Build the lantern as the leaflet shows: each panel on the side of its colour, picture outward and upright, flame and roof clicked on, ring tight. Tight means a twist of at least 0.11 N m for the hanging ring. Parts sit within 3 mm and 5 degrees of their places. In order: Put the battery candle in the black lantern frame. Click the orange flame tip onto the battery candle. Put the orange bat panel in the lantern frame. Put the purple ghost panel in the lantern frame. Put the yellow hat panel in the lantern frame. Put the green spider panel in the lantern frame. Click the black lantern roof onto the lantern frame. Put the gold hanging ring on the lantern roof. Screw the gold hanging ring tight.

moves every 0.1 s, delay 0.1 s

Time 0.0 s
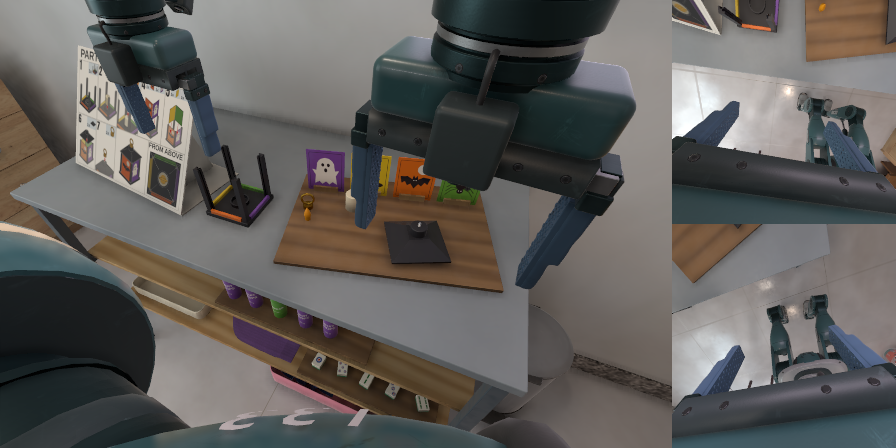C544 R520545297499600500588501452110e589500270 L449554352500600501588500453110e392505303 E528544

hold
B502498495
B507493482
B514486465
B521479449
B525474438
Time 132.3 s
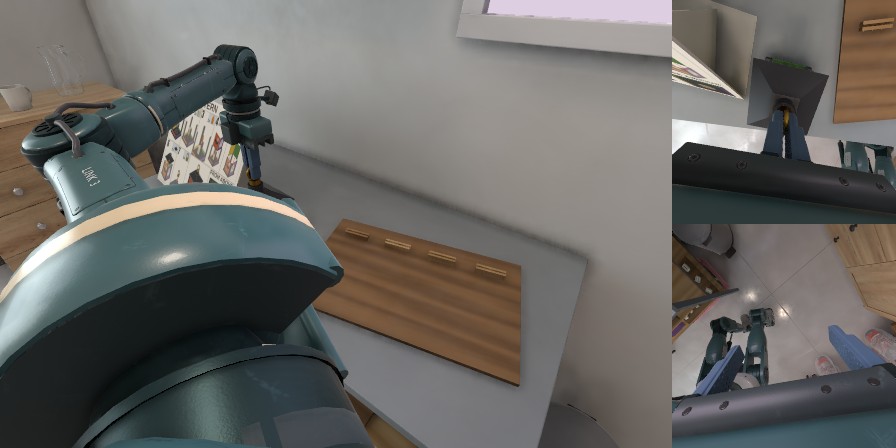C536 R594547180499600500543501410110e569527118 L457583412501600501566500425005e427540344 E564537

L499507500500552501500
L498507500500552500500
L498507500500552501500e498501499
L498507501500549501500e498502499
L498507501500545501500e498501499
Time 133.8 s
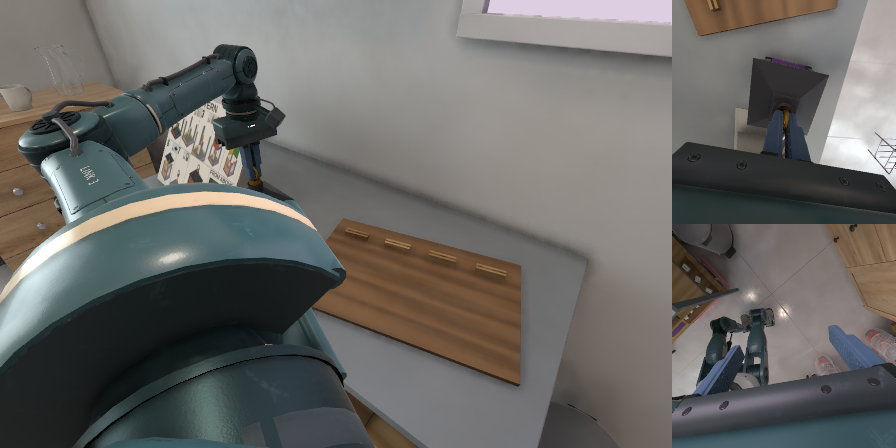C536 R594547180499600500543500410110e569527118 L457582411501600501427501432005e426539343 E564537

hold
hold
hold
hold
L500499500
L500490500
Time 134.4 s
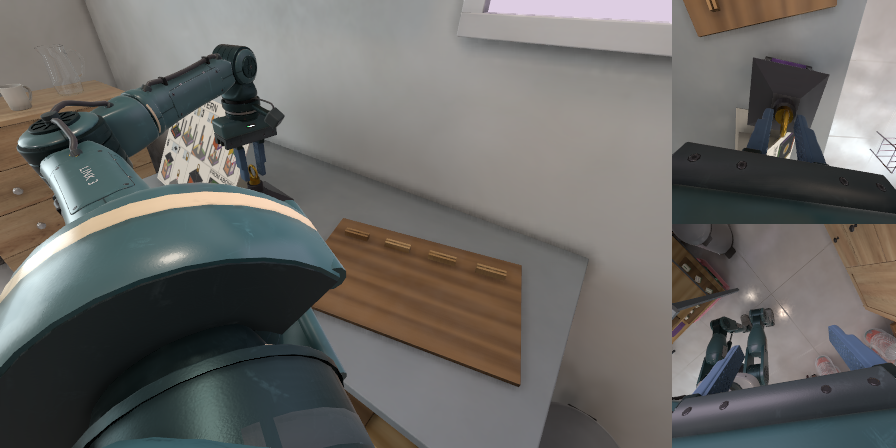C536 R594547180499600500543500410110e569527118 L457583411501600501426502433028e426539343 E564537

L500479500
L500471500
L500469500
L500471500e506491505
L501477500e505490504
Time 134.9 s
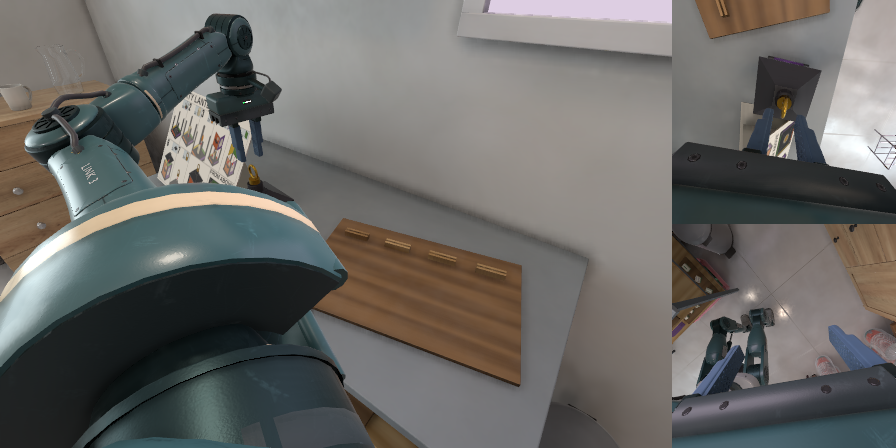C536 R594547180499600500543500410110e569527118 L457570411501600501426502433028e428538345 E564537

L501487500e502493501
hold
hold
hold
hold
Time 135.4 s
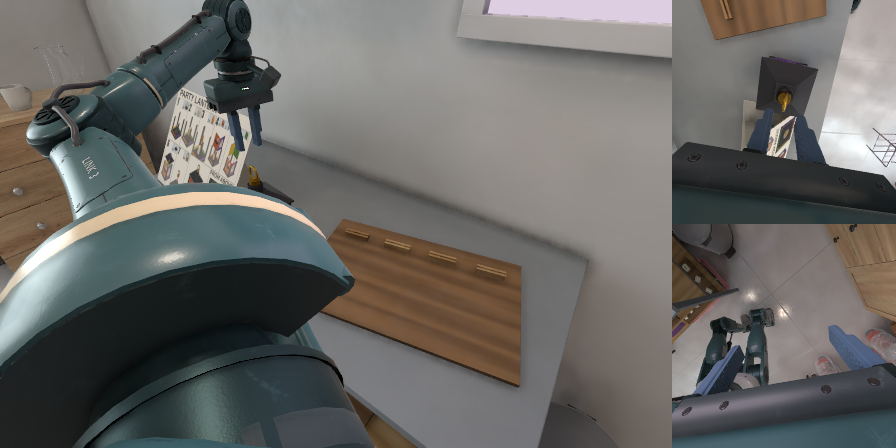C536 R594547180499600500543500410110e569527118 L457566411501600501426502433028e429535345 E564537

hold
hold
hold
hold
hold
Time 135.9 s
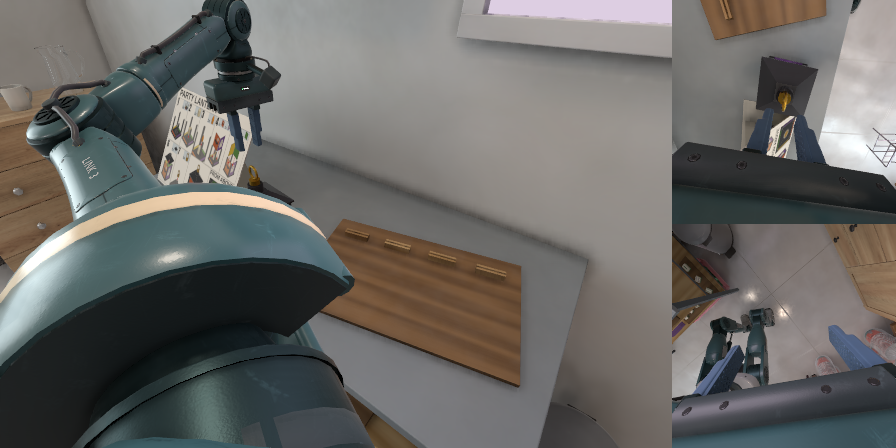C536 R594547180499600500543500410110e569527118 L457566411501600501426502433028e429535345 E564537

hold
hold
hold
hold
hold
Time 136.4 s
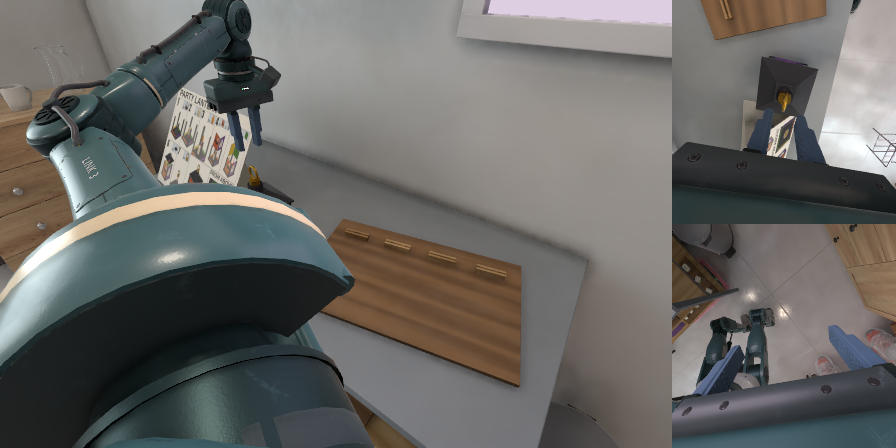C536 R594547180499600500543500410110e569527118 L457566411501600501426502433028e429535345 E564537

done
